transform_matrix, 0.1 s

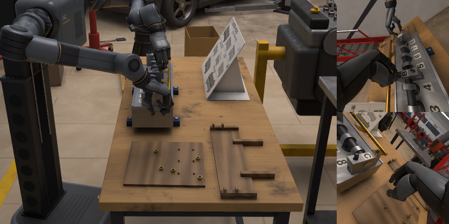R 541 -241 142, 0 0 -100, 83 56 0, 21, tips 17 28 124, 25 65 125, 6 65 125, -13 40 67. L 470 65 190, 11 1 -99, -57 82 -5, 4, tips 17 -37 123, 24 -56 123, 6 -57 124, -14 -43 56. Base. Camera 926 -1641 865, -21 87 -45, 97 24 0
right matrix: -0.557 0.830 -0.002 0.541 0.830 0.557 0.003 -0.241 0.004 0.000 -1.000 0.142; gripper: 0.021; thumb: 0.017 0.028 0.124; index: 0.025 0.065 0.125; middle: 0.006 0.065 0.125; ring: -0.013 0.040 0.067
left matrix: -0.818 -0.565 0.108 0.470 -0.567 0.823 0.015 0.065 -0.097 -0.049 -0.994 0.190; gripper: 0.004; thumb: 0.017 -0.037 0.123; index: 0.024 -0.056 0.123; middle: 0.006 -0.057 0.124; ring: -0.014 -0.043 0.056
base: 0.000 0.000 0.000

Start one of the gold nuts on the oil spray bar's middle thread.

right matrix: -0.557 0.830 -0.002 0.542 0.830 0.557 0.003 -0.241 0.004 0.000 -1.000 0.142; thumb: 0.017 0.028 0.123; middle: 0.006 0.066 0.125
left matrix: -0.938 -0.333 0.100 0.471 -0.336 0.942 -0.013 0.065 -0.090 -0.046 -0.995 0.189; gripper: 0.000; thumb: 0.019 -0.055 0.116; index: 0.023 -0.048 0.120; middle: 0.006 -0.047 0.119; ring: -0.013 -0.042 0.057
base: 0.000 0.000 -0.001
